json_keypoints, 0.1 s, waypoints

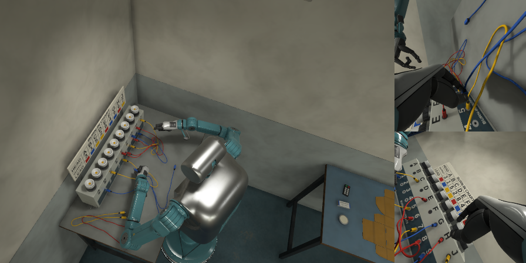R 518 -168 247, 65 29 -70, 40 66 63, 13, tips 15 27 124, 16 66 126, 6 44 74. L 465 74 90, 73 6 -68, -9 100 -1, 0, tips 15 -37 124, 16 -58 125, 6 -45 62. Base. Camera -124 552 1726, 25 -50 -83, -77 -62 14
{"right": {"points": [440.2, -202.8, 331.5, 511.6, -179.2, 236.5, 524.6, -157.4, 257.3], "thumb": [15.2, 27.1, 124.2], "index": [15.6, 66.2, 125.6], "middle": [6.4, 43.6, 74.1]}, "left": {"points": [377.8, 66.8, 171.5, 464.4, 84.2, 89.7, 466.3, 64.3, 89.9], "thumb": [14.9, -37.1, 123.8], "index": [16.5, -58.5, 125.3], "middle": [6.5, -45.4, 62.4]}, "base": [0.0, 0.0, 0.000]}

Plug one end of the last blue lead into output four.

{"right": {"points": [440.5, -202.4, 331.2, 511.7, -179.5, 235.8, 525.0, -157.1, 257.1], "thumb": [15.4, 27.4, 124.9], "index": [15.5, 65.9, 125.6], "middle": [6.3, 43.6, 74.3]}, "left": {"points": [423.6, 73.0, 152.3, 505.3, 105.1, 69.8, 510.6, 85.9, 70.0], "thumb": [19.9, -63.1, 112.8], "index": [20.8, -32.0, 112.4], "middle": [6.5, -44.8, 63.1]}, "base": [0.1, 0.0, 0.000]}
